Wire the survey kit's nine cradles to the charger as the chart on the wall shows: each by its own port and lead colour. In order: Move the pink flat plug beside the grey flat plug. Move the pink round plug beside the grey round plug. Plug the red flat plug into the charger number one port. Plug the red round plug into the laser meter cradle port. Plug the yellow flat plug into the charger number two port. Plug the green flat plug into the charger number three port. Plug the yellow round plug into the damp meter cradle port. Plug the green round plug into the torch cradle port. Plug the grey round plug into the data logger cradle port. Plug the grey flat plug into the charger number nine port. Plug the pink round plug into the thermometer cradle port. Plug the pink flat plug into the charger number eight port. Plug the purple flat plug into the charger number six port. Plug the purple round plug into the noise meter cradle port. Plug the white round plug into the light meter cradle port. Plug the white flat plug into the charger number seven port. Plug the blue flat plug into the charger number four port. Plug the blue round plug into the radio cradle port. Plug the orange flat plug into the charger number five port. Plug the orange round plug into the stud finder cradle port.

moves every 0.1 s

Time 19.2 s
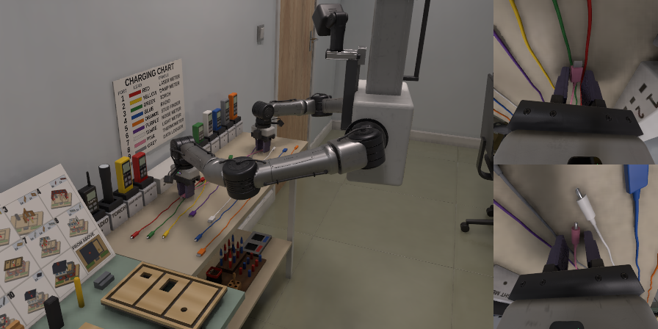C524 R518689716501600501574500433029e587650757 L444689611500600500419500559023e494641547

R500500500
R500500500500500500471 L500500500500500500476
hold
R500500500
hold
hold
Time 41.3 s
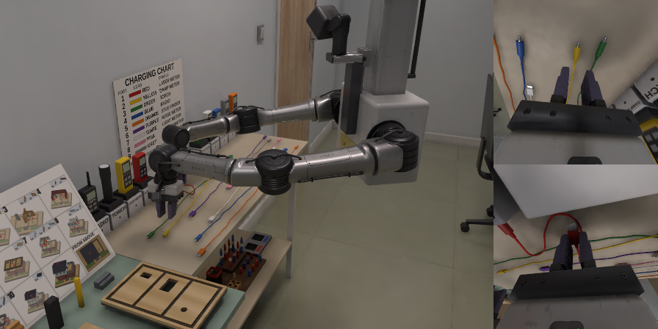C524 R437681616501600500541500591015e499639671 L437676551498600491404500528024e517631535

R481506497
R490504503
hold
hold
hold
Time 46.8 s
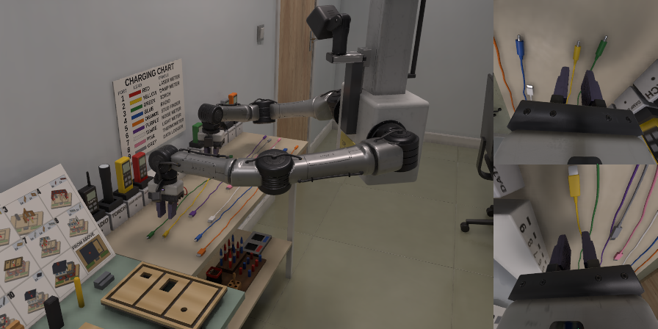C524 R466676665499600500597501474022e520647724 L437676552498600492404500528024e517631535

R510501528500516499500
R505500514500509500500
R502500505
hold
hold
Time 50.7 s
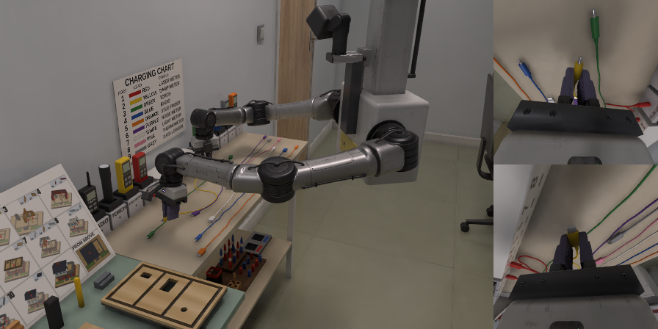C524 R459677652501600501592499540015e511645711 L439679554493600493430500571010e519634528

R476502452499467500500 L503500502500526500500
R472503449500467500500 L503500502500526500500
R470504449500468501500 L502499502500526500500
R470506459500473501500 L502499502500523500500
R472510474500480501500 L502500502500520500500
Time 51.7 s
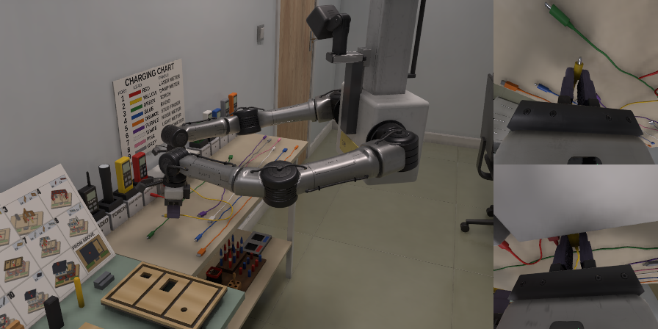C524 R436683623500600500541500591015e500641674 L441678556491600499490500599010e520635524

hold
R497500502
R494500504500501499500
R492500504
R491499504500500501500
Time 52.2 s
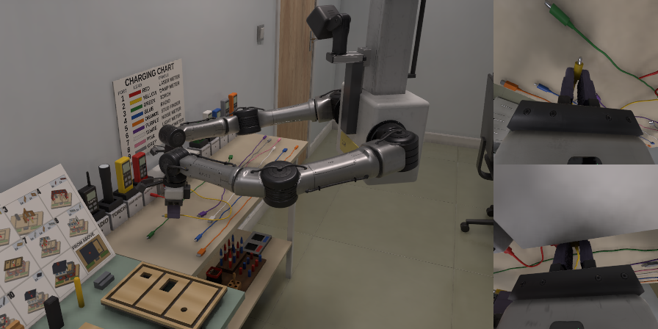C524 R434683624501600500542499591015e500640672 L441678556491600499490500599010e521635524

R490498505
R488498506
R487498506501500502500
R487498506 L496498501500501500500
R489498506 Le500497500
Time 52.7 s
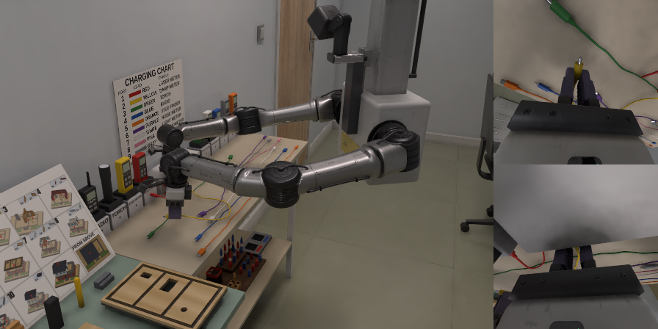C524 R432684625501600500541499591015e499639669 L442679556491600499490500600010e520635525

hold
hold
R489498505
R493499504
R496499502500501501500
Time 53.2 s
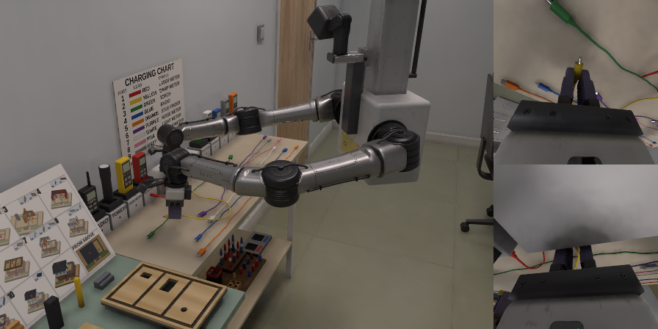C524 R432684625501600501541499591015e499639670 L442679556491600499491500600010e520634524

R497499502
R497499502500500501500
hold
hold
R498499501500500500500
hold
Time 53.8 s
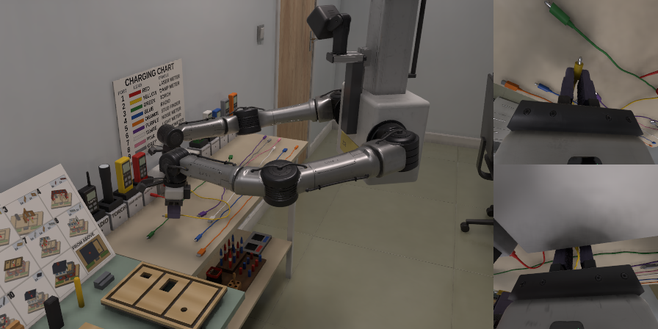C524 R432684625501600500541499591015e499640670 L442678556491600499491500600010e520634524

hold
hold
R498499501500500501510
R498499501500500501507
hold
R499500500500500500500
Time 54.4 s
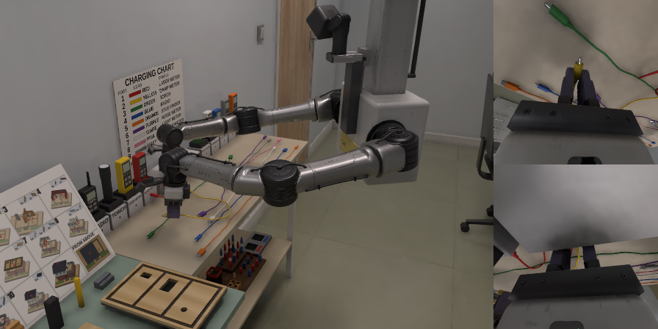C524 R431683625501600500541500591022e499640670 L441678556491600499490500600010e520634524

R501500499
R503495499
R506487499500501500500
R513482505500505501500
R521481512500510500500
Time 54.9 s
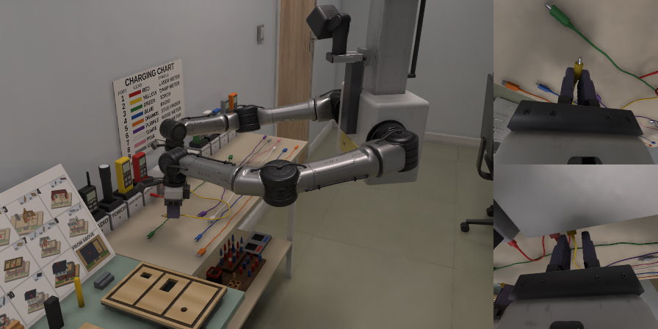C524 R436678626500600500546500589022e499639675 L441678556491600499490500600010e520634524

R529487526500519499500
R536495539500526499500
R539501547500530500500
R539502548500531500500e522511560
R537501549500532499500e525506557
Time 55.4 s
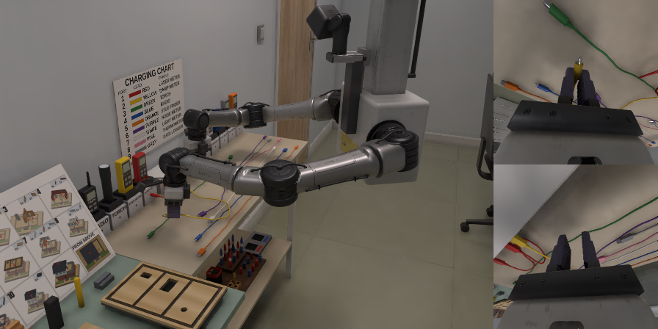C524 R455675647500600500582500557022e507645704 L441678556491600499491500600010e520634524

R535501550500531499500e527497556
R533501551500528499500e530493554
R532501552500524499500e533494550
R530501553500522499500e537494548
R528501554500522499500
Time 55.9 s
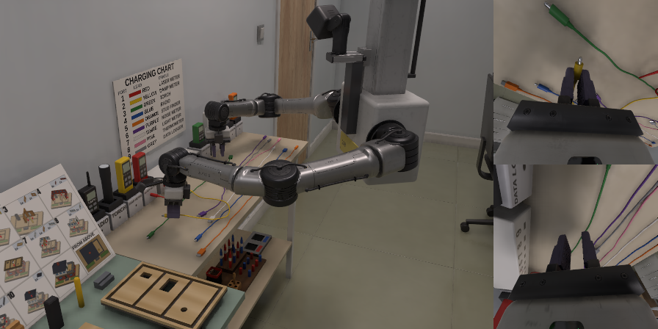C524 R472676674500600500599500513022e524643731 L441678556491600499490500600010e520634524

R525501552500521499500
R523501548500519499500
R518501537500514500500 L500500500
R512500525500510500500
R506500512
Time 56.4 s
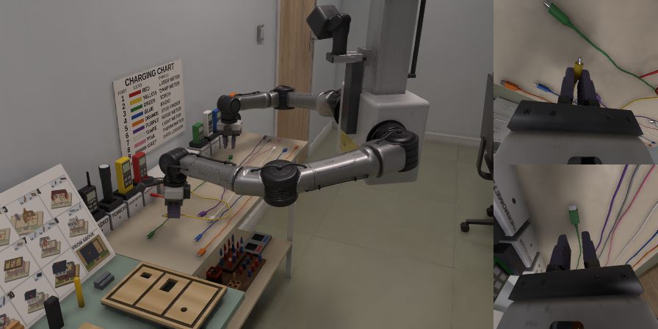C524 R482676694500600500599500485022e542638747 L441678556491600499490500600010e520634524

hold
R500500500
hold
hold
R500506501
R500513502
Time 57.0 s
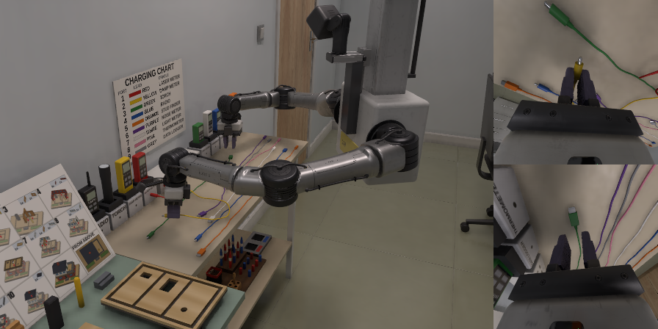C524 R482676695500600500599500486022e543638748 L441678556491600499490500600010e520634524

R500522502
R500527502
R500526502
R500519501
R500511500
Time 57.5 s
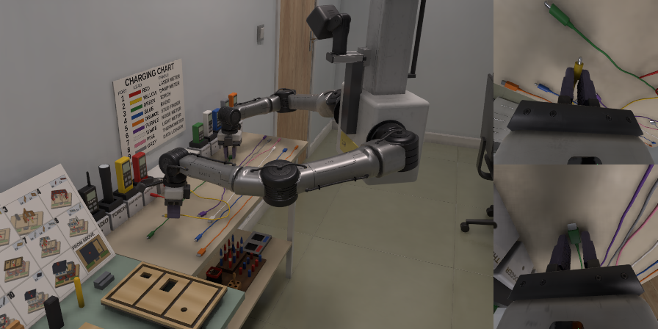C524 R482689696501600500599499486022e544642748 L441678556491600499490500600010e520634524

hold
hold
hold
R500500500500500500478
hold
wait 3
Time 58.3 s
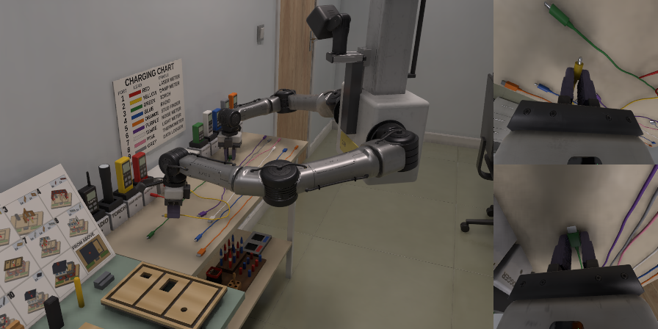C524 R482690696501600500599499486016e545642748 L441678556491600499490500600010e520634524

hold
hold
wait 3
R499490498
R497478495
R494463489
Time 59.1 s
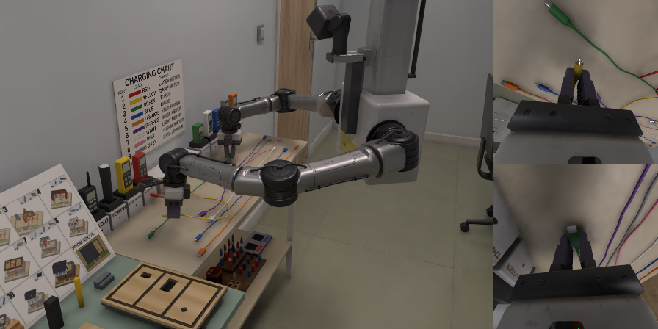C524 R482686695500600500599499486015e544641748 L441678556491600499490500600010e520634524

R490454481500498500500
R484457470500487500500e469493479
R479466459500477500500
R476475450500471500500e457496462
R474480445500469500500e456489457
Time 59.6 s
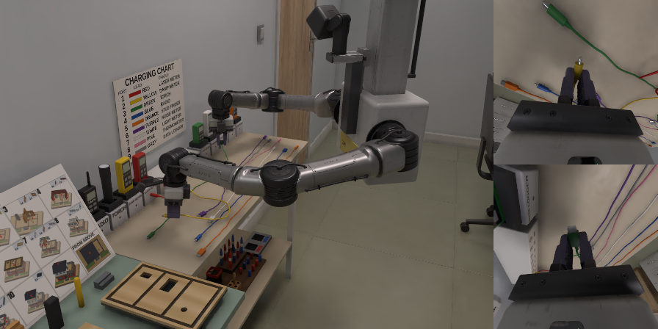C524 R472666677501600500599499514015e527638735 L441678556491600499490500600010e520634524

R472486443500467500500e459480456
R471493442500466501500e463483453
R470504443500467501500e467494449
R470515445500470500500e473504448
R471526448499471500500e477509447
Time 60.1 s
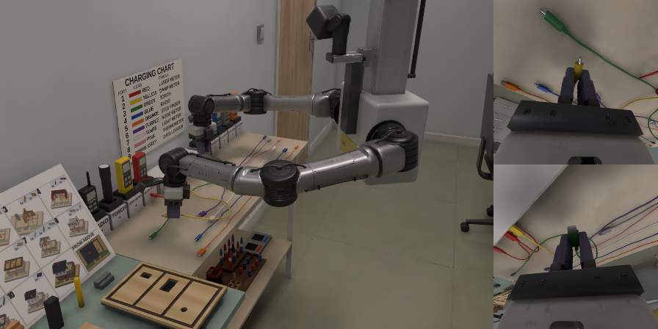C524 R458663650501600501577499564015e507633709 L441678556491600499490500600010e520634524

R472534452499472501500e483509451
R472537461500475501500e487511453
R472534471500480501500
R475527487499489501500
R480518500
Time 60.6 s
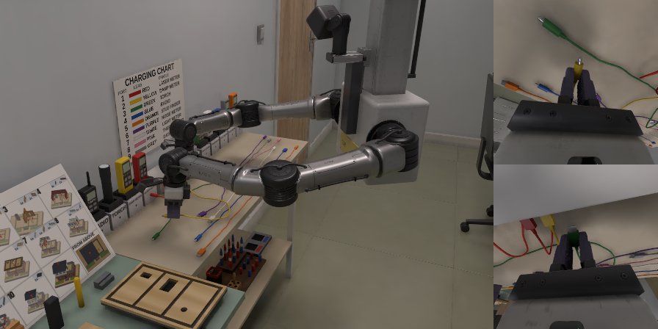C524 R442681629501600500541499591015e500638685 L441678556491600499490500600010e520634524

R489510505500500501500
hold
R500501501500500500500
hold
hold
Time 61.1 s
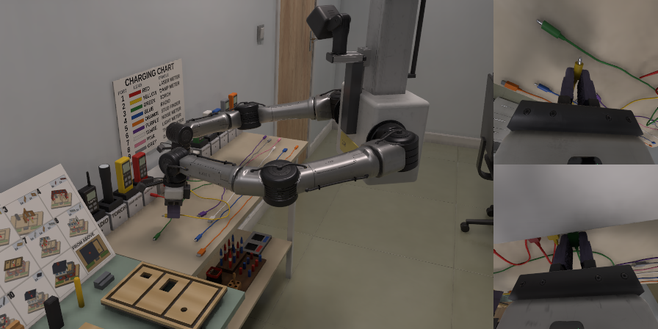C524 R439683630500600500541500591015e500639684 L441678556491600499490500600010e520634524

hold
hold
hold
R496501502
R492501504
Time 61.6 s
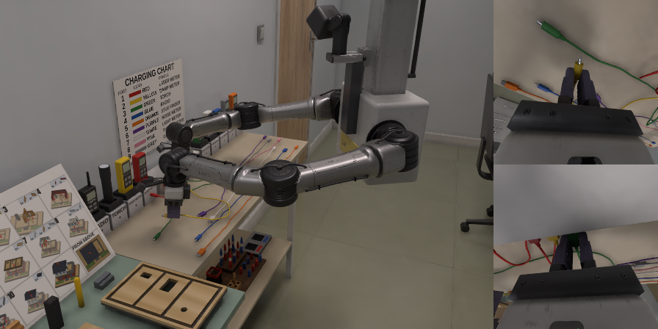C524 R439683630500600500541500591015e500639684 L441678556491600499490500600010e520634524

R491500504500501500500
R491499504
R491499504501500501500
R488499506501500502500
R487498506
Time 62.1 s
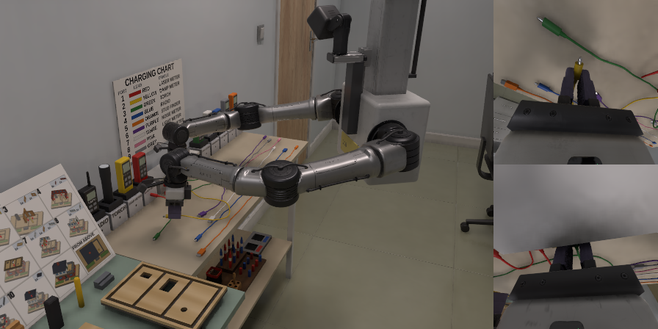C524 R436683632501600501541499591015e500638681 L442679556491600499490500600010e520634524

R487498506
R489498505
R489498505501500503500
hold
hold
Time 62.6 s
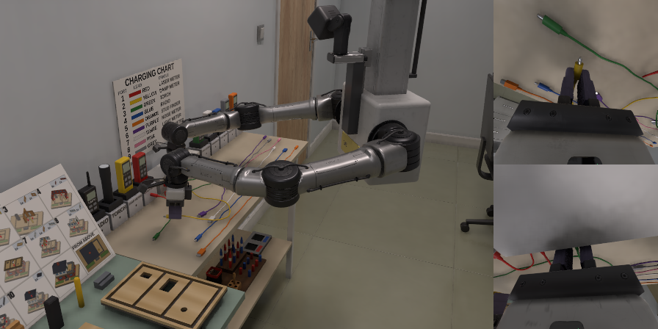C524 R435683632501600501541499591015e500637680 L443679556491600499490500600010e520634524

R493499503500501502500
R496500502500501501500
R497500502500500501500
hold
hold
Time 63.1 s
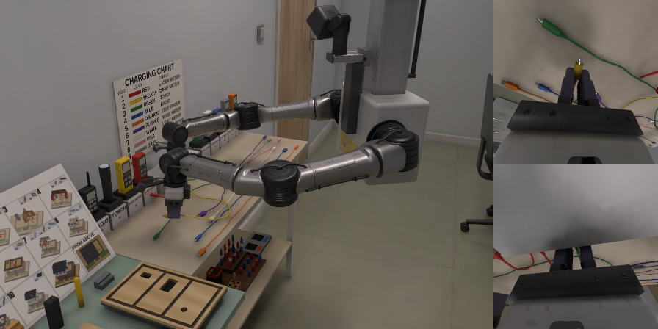C524 R435684632500600501541499591015e500638681 L442678556491600499491500600010e520634524

hold
R499499500500500500500
hold
hold
hold
R500500500
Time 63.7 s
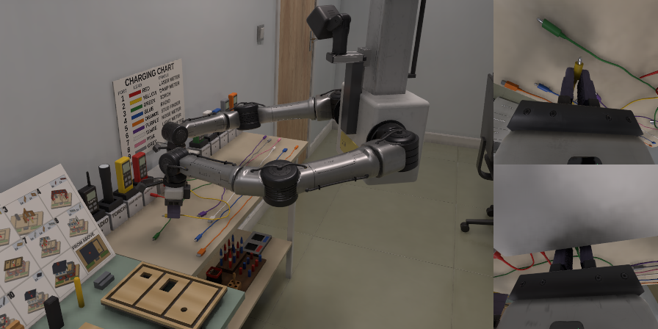C524 R435683632501600501541499591015e500638681 L441678556491600499490500600010e520634524

hold
hold
hold
R500500500500500500510
R500500500500500500507
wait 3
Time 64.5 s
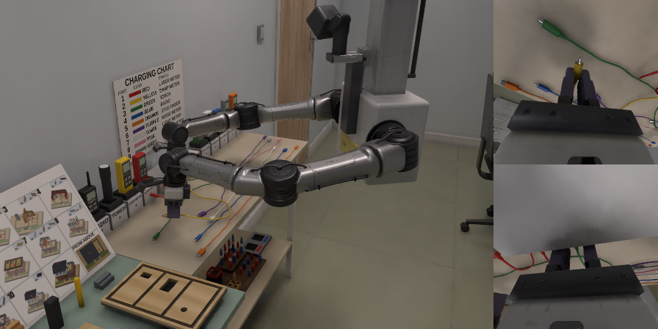C524 R435683632500600501541499591022e500638681 L441678556491600499490500600010e520634524

hold
hold
R501495499
R503488499
R510482501500504501500
R520480505501510501500
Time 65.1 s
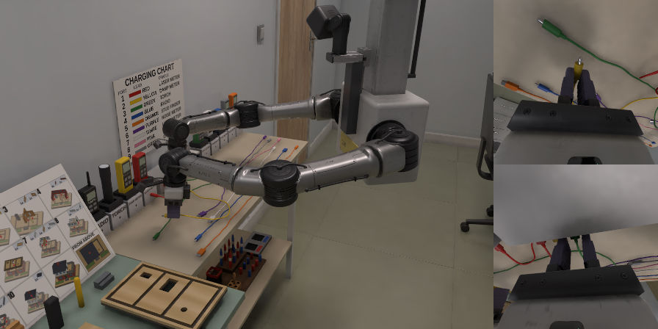C524 R437679632500600501543500590022e500637684 L441678556491600499490500600010e520634524

R529484511501518501500
R534491518502526501500
R535497526502531501500
R533498530502533502500e514503541
R529497535502532502500
